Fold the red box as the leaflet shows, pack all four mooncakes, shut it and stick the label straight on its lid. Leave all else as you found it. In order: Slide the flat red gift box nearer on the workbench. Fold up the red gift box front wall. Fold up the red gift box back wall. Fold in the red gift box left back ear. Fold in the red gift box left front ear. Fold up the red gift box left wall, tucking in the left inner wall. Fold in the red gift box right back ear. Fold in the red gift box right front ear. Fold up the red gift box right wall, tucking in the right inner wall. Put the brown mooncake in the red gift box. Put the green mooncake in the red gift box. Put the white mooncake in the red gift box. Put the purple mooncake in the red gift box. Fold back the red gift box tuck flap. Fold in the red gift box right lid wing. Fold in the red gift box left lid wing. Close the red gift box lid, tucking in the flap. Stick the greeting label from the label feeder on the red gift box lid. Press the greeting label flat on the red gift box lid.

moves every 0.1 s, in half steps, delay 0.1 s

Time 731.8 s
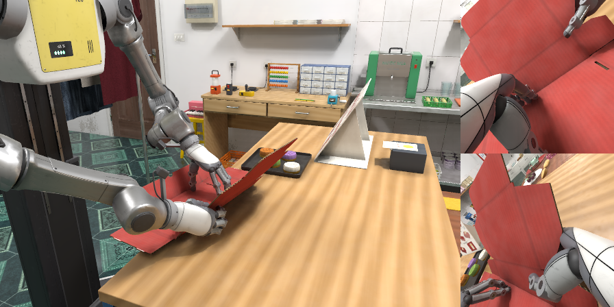C521 R485613451515532594590534474019t517540631i524575635m506575634r489579631e386542380 L481625495503600498414504551102t509507633i525389635m507388635r489387631e433578595

R491498511490510493500m500496500r500496500
R494506515492510494500t501505499i500495499m500499500r500494500
R495512517492510494500t501514497i500490498m500497499
R496514520490512493500t502525492i499484496m500495498 Lm499499500
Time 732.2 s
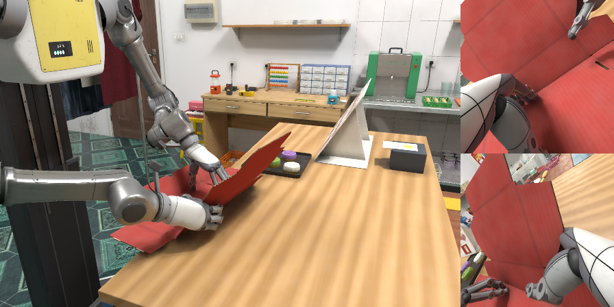C521 R484612452522538590590528466031t515529634i525579636m506574635r489575632e369560390 L481625495503600498414504551103t509507633i525389635m507387635r489387631e433578595

R497510523488512493500t502522492i499485496
R496504520488514493500t501521490i498484495m500494498
R498500519490514493500t500513493
R502500516493512497500t500514494i499485496m500494499r500497500
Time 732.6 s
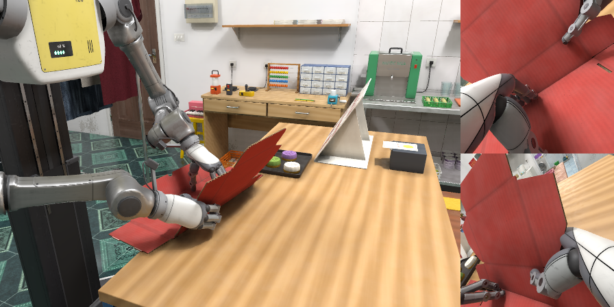C521 R484614454531543584588521457002t519551628i524569633m506569633r489572631e361572404 L481625495503600498414503551103t509507633i525389635m505387635r489387631e433578594

R504500511495506498500t500513494m500496499
R505500504t500514494i499484495m500496499r500496500
R504502502498502499500t500515493i498482494m500496499r500496500 Lm502501501
R504502502t500516492 L497502501m502502501
